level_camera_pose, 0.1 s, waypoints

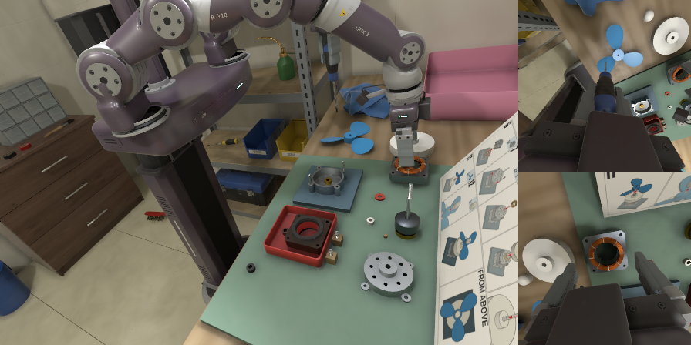R 257 406 555, 11 99 -5, -45 1 -89, 94. L 145 241 809, 0 100 0, 41 0 -91, 29. Base. Camera 497, -14 57 81, 97 24 0
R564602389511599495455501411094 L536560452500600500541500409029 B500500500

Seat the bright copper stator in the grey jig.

R564603388510599495455501410094 L536560452499600500540500409000
